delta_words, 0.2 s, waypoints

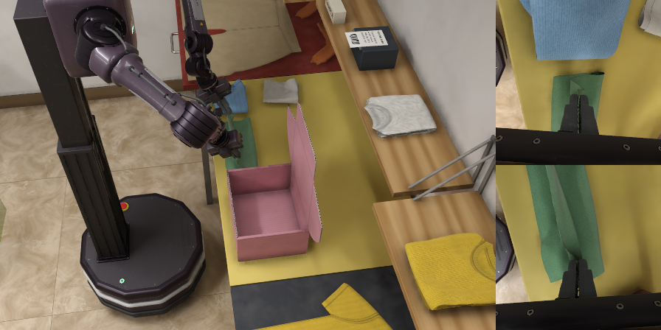R -50 1332 1220, 37 88 29, 92 -38 -2, 2. L -83 1331 1428, 45 89 -10, 89 -44 10, 2. Base. Camera 1397, -1 75 66, 100 1 0

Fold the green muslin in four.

R left 13 down 14 near 5 tipright 1 close 2 L left 14 down 16 near 2 tipright 2 close 1 B500500500
